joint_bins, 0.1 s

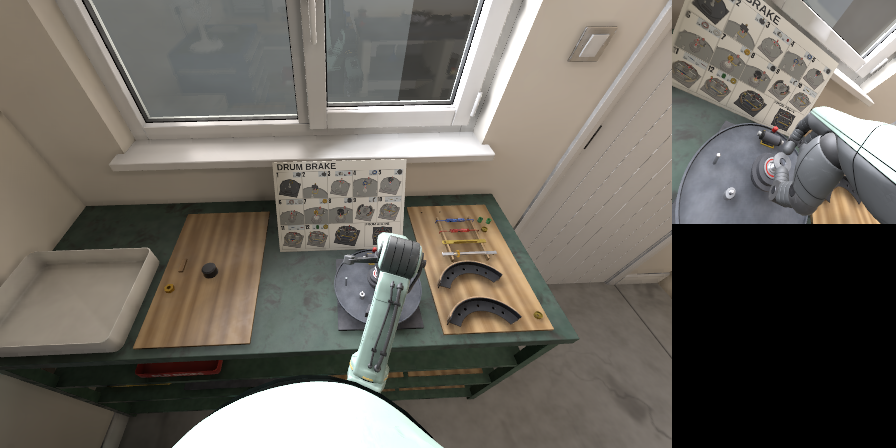R joints 35 10 125 5 -98 -5, 508 -252 130, 1 1 -100, 89 -46 1, 12, tips 22 34 129, 24 76 131, 8 53 78, -13 51 69. Torso joints 625. Base. Head -14 48. Camera 106 -20 804, 65 -16 -74, -25 -97 0

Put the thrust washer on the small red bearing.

128 128 128 128 128 128 0 128 128 128 128 128 128 128 128 128 128 128 128 128 128 128 128 128 128
